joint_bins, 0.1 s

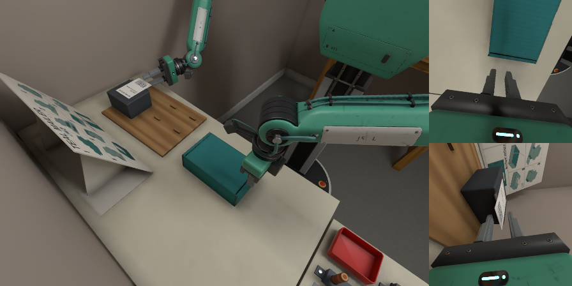R joints 14 86 -64 104 -50 -53 48, 519 -621 92, 93 -32 -18, 19 0 98, 30. L joints 90 7 -106 72 96 -74 -27, 648 -39 141, 0 -1 -100, -100 3 0, 19. Torso joints 768. Base. Camera 956 38 626, -53 -36 -77, -63 78 6

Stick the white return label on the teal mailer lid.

129 128 128 127 128 129 127 70 128 128 128 128 128 128 128 45 128 128 128 128
